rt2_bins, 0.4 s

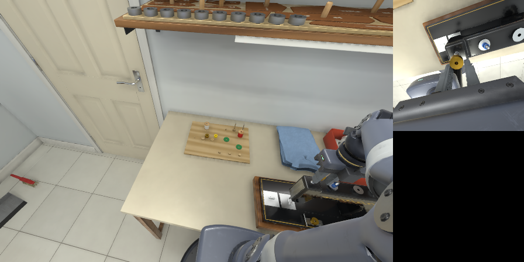R 311 -165 296, 0 0 -100, 4 -100 0, 26. Base. Camera 17 169 766, 66 13 -74, 20 -98 0

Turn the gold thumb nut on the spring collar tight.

0 147 131 128 128 128 128 194 128 128 128
